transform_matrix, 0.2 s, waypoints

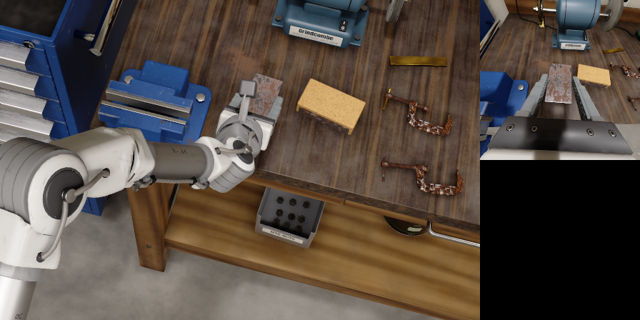R 728 -186 107, 82 -6 -57, -7 -100 0, 49. Camera 56 -249 1262, 43 5 -90, 24 -97 6
matrix: 0.572 -0.069 0.817 0.728 -0.039 -0.998 -0.057 -0.186 0.819 0.001 -0.573 0.107; gripper: 0.049

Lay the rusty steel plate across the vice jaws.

matrix: 0.572 -0.081 0.817 0.688 -0.041 -0.997 -0.070 -0.120 0.820 0.006 -0.573 0.176; gripper: 0.040
